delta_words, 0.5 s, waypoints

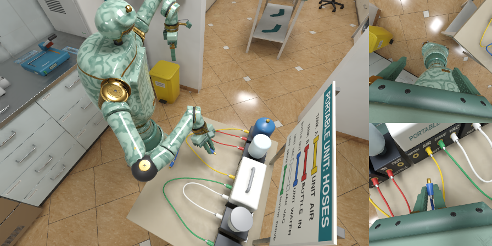R 97 773 393, 40 84 -36, -66 -1 -75, 15. L -77 561 880, 0 100 0, -1 0 -100, 110. Base. Camera 898, -3 81 58, 100 4 0

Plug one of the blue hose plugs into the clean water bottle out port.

R right 92 down 64 away 22 tipaway 1 ccw 17 tipright 1 close 15 L right 0 B500500500
